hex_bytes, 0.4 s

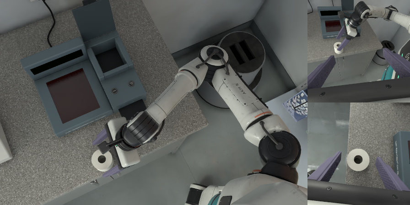R -111 976 130, -46 87 -17, -35 0 94, 92. L 26 731 -109, -3 58 82, 94 -25 21, 128. Camera 1059, 4 95 30, 100 -5 0

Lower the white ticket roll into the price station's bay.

78A7FD91E814819812480800800800800800800000
